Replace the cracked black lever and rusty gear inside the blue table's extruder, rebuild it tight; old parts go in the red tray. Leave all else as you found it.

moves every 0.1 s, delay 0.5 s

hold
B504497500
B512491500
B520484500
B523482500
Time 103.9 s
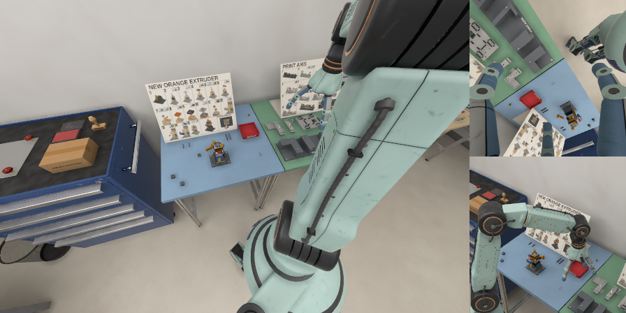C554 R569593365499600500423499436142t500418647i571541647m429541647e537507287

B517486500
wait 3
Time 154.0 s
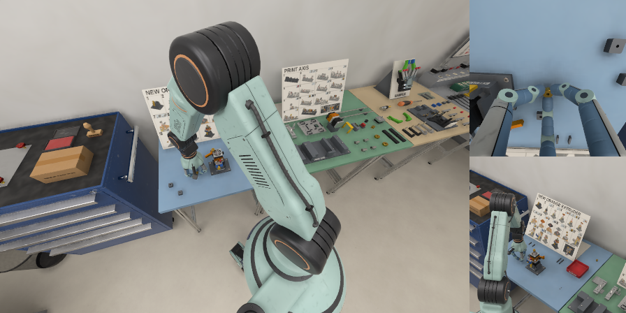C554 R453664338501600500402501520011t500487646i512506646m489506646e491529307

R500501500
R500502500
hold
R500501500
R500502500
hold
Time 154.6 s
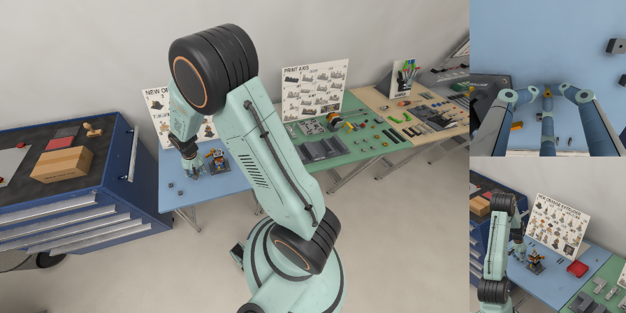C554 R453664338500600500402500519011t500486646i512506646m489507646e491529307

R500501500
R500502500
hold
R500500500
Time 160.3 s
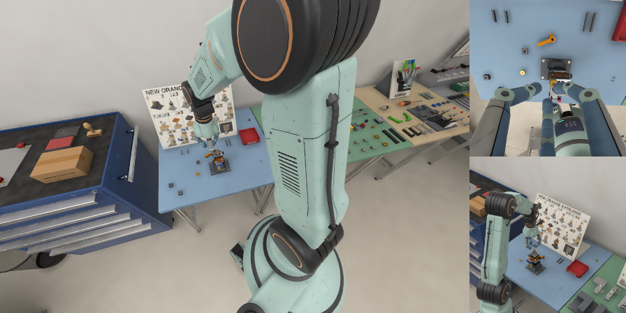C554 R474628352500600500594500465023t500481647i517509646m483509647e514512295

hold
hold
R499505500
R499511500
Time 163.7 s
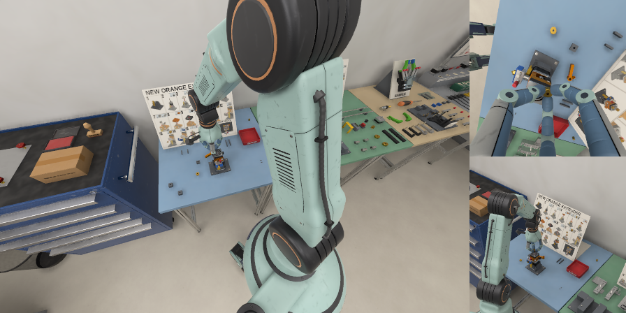C554 R474635352500600500461500592010t500487646i511507646m489506646e512514298

R500500500500448500500
R500500500500448499500
R500500500500448499500
R500500500500448500500
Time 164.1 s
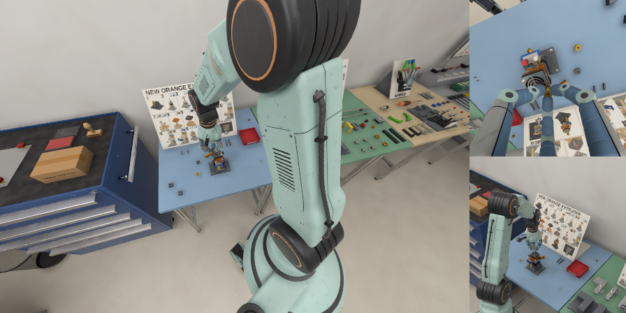C554 R474635352500600500404500528010t500487646i511507646m489506646e512514298

R501500500500448500500
R501500500501448500500
R500500500501448500500
R500500500500448499500
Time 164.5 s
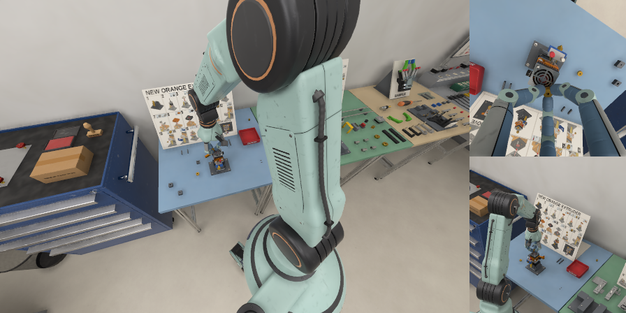C554 R474635352500600500413500451011t500487646i512506646m489507646e512514299

R500500500500448499500
R500500500500452500500i492494495
R500500500500469500500
hold
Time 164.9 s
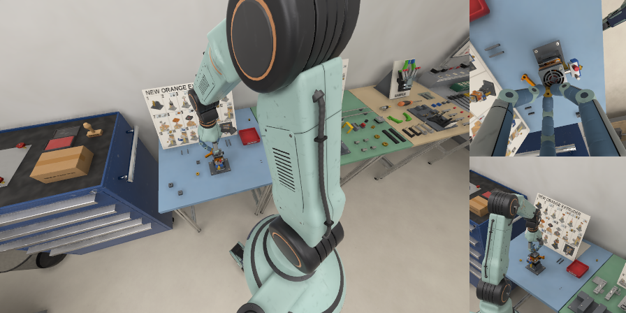C554 R474635352500600500463500407011t500487646i512506646m489507646e513514298

Rt500504498i493495496m507498497
R501500500500500500500t500503499i495496497m506499498
hold
hold
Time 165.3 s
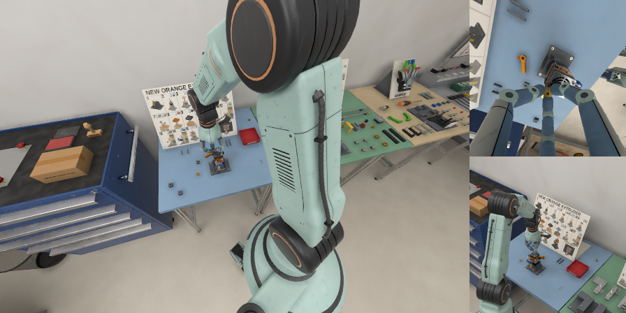C554 R474635352500600500534500406010t500487646i512506646m489507646e512514298

hold
Rt500503499i496497498m505499498
Rt500501499i499499499m502500499
Rt500499500i501501500m499501500
Rt500497500i503502500m497502500
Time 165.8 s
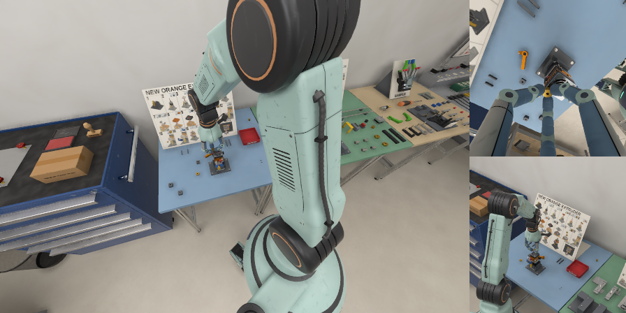C554 R474635352500600500538500407013t500485646i512507646m487508647e512514298

Rt500496500i503502500m497502500
hold
Rm497501500
Rt500499500i502501501m498501500
R499500500500504500500
R499500500500523500500
R500499500500543501500
R500499500500553501500
R500499500500554500500t500499500
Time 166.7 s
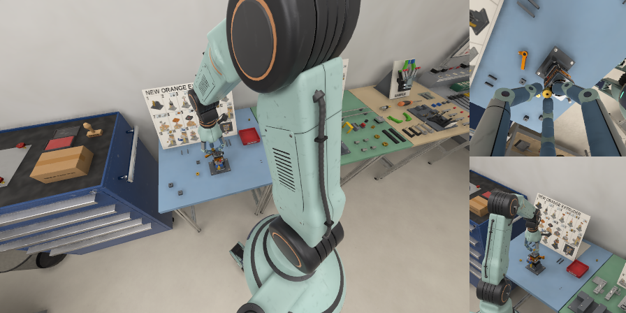C554 R474635352500600500538500407020t500482646i515508646m484509647e512514298

R500499500500555500500
R500499500500555500500i501501500
R500499500500554500500
R500499500500555501500
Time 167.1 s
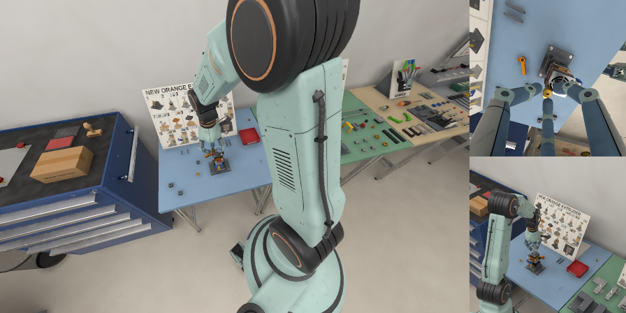C554 R474635352500600500484500401022t500481646i516509646m483510647e513514298

R500500500500555501500
R500500500499555500500
R500500500499554500500
R500500500500555501500
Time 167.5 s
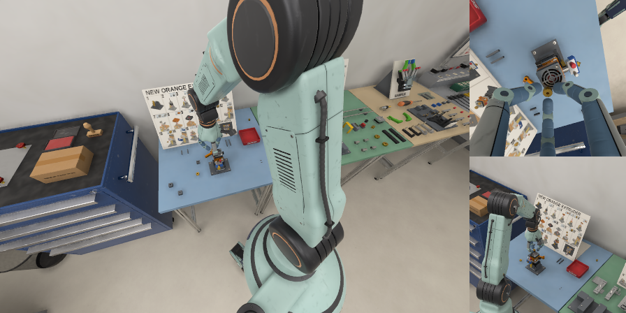C554 R474634352500600500423500437023t500480646i517509646m483510647e513514298

R500500500500555501500
R500500500500555500500
R500500500500554500500
R500500500500554500500
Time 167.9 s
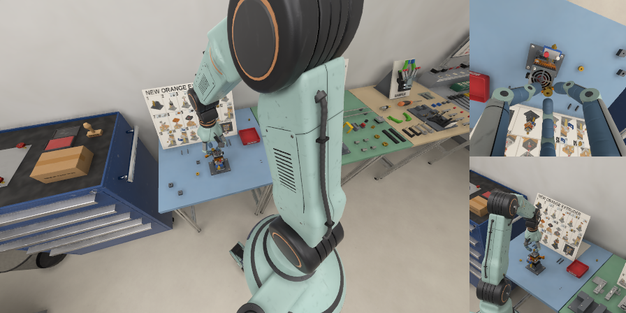C554 R474634352500600500401500515023t500480646i517510646m483510647e513514298

R500500500500555501500
R500500500500556501500
R500500500500555500500
R500500500500554500500
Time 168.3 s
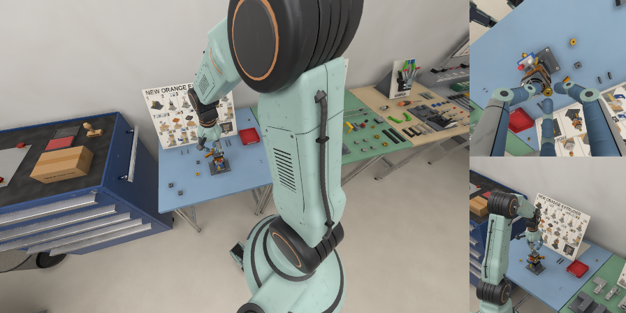C554 R474634352500600500445500583023t500480646i517510646m483510647e513514298

R500500500500554501500
R500500500500555501500
R500500500500555500500
R500500500500555500500
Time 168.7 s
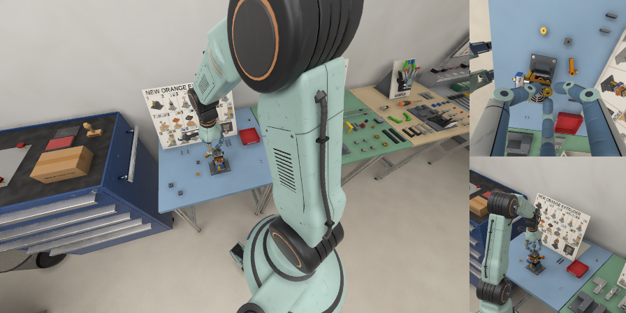C554 R474634352500600500534500594023t500480646i517510646m483510647e513514298

R500500500500555500500
R500500500500554500500
R500500500500555501500
R500500500500551501500
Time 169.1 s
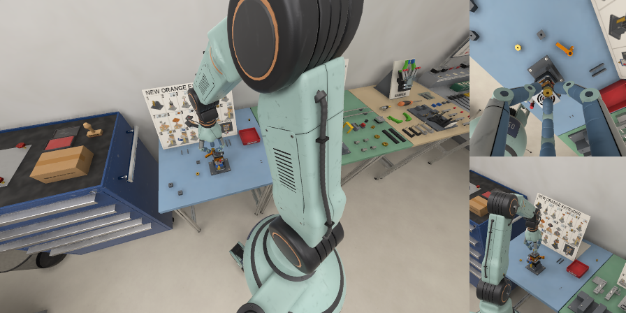C554 R474634352500600500592500538023t500480646i517510646m483510647e513514298

R500501500500531500500
R500502500500511500500
R500502500500502500500
hold
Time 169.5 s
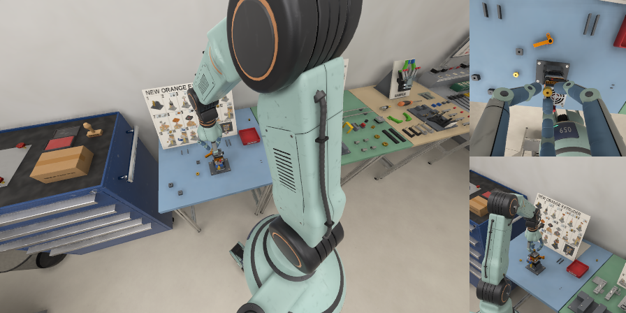C554 R474634352500600500590500457023t500480646i517510646m483510647e513514298

R500500500
hold
Rt500504500i496498500m504497500
hold
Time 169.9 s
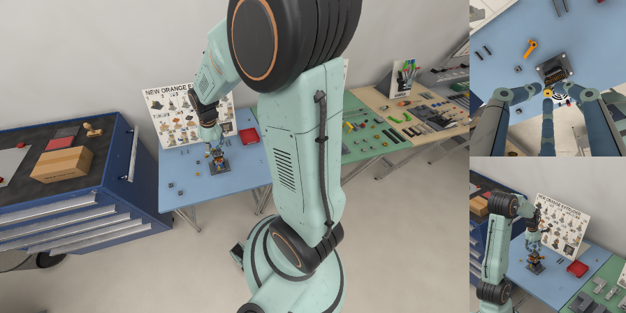C554 R474635352500600500574500433023t500480646i517510646m483510647e513514298

Rt500504500i496498500m504497500
Rt500504500i496497500m504498500
Rt500501500i497498499m503498499
Rt500505498i493496496m507496496
R500500500500496500500
R500500500500477500500t500505498m507496497
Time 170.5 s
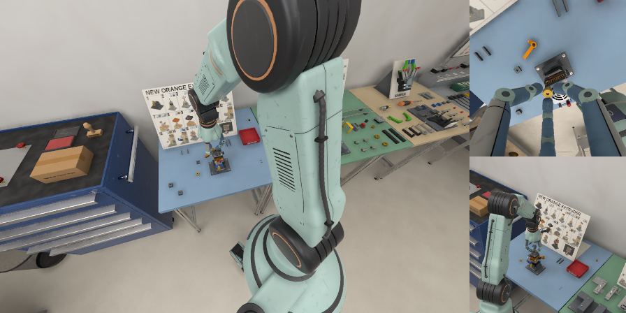C554 R474635352500600500575500433016t500484646i514508647m487507647e513514298

R500500500500456499500t500505498m507496497
R500500500500447499500i494496497m508497496
R500499500500446500500t500506498i493495497m509497496
R500499500500446500500t500507497i493494496m510496495
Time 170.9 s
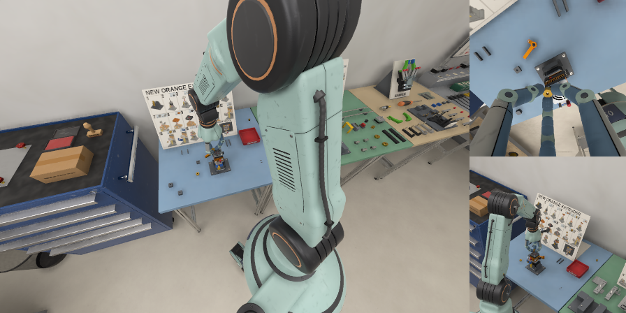C554 R474635352500600500575500434012t500486646i512507646m488506646e512514298

R500500500500445500500i492494496
R500500500500444500500m510496495
R500500500500445500500
R500500500500446500500
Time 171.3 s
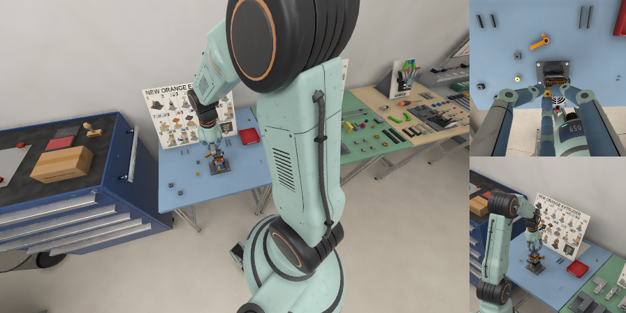C554 R474635352500600500600500503011t500486646i511507646m488505646e512514298

R500500500500445499500
R500500500500445499500
R500500500500446500500
R500500500500445500500
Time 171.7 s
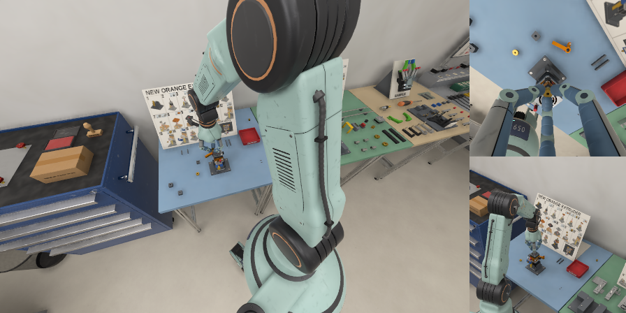C554 R474635352500600500565500576010t500487646i511507646m488505646e512514298

R500500500500445500500
R500500500500445500500
R500500500500446499500i493493496m511497495
R500500500500445499500
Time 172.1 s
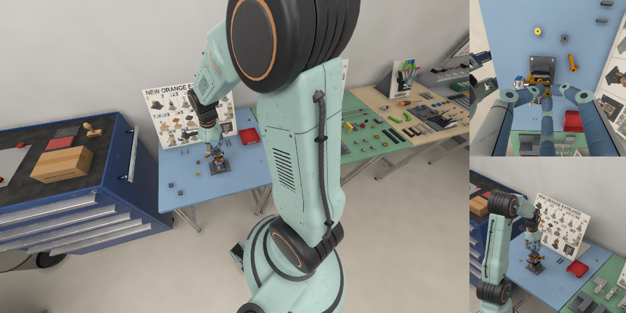C554 R474635352500600500487500599010t500487646i511507646m488505646e512514298

R500500500500444500500
R500500500500445500500
R500500500500445499500
R500500500500446499500
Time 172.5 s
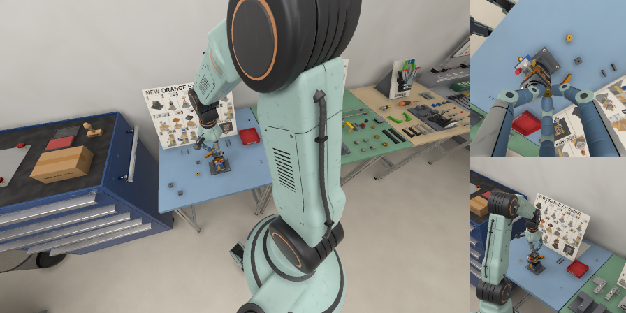C554 R474635352500600500419500558010t500487646i511507646m489506646e512514298

R500500500500445500500
R500500500500445500500i491495495m509495495
R501500500501446500500
R500500500501445500500
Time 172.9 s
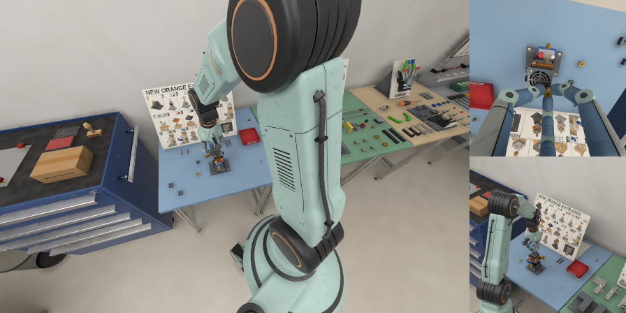C554 R474635352500600500401500488010t500487646i512506646m489507646e512514298

R500500500500445499500
R500500500500445499500
R500500500500449500500
R500500500500469500500
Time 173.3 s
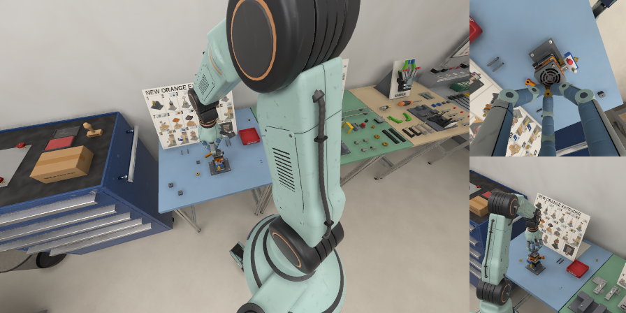C554 R474635352500600500442500419010t500487646i512506646m489506646e513514298

R501500500500490500500
hold
R500500500500500500500
Rt500505498i494496497m508497497
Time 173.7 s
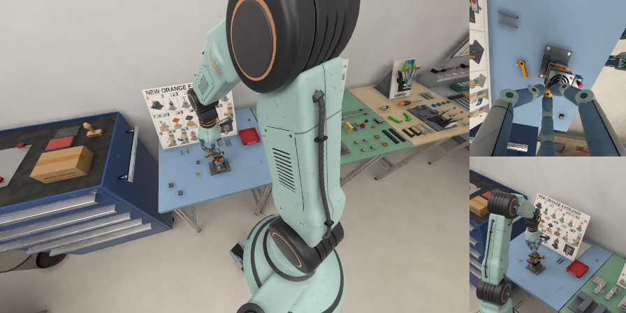C554 R474635352500600500521500402010t500487646i511507646m489506646e512514298

Rt500502499i498499499m503499499
Rt500499500i501501500m499501500
Rt500497500i503501500m497501500
Rt500496500i504502500m496502500
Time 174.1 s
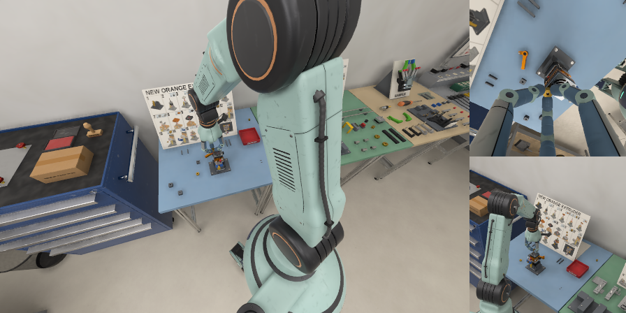C554 R474635352500600500538500408010t500487646i511507646m489506646e512514298

hold
Rm497502500
Rt500499500i502501500
R500500500500504500500t500499500
R500500500500523500500m500501500
R500499500500543500500m500501500
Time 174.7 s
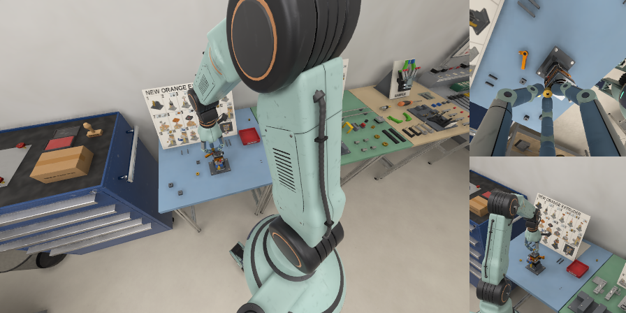C554 R474635352500600500538500407017t500483646i514508646m485507647e512514298

R500499500500553501500
R500499500500554501500
R500499500500555500500
R500499500500555500500
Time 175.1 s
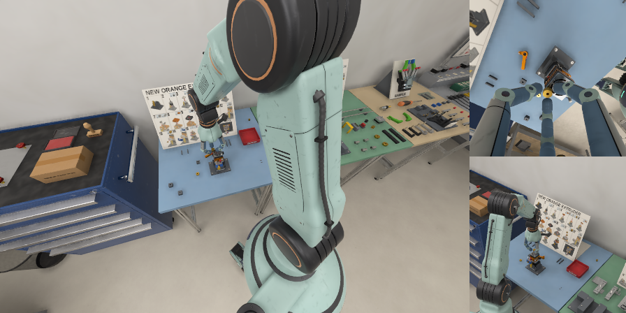C554 R474635352500600500524500403022t500481646i516510646m483509647e512514298

R500500500500554500500
R500500500500554500500
R500499500500555501500
R500499500500556501500
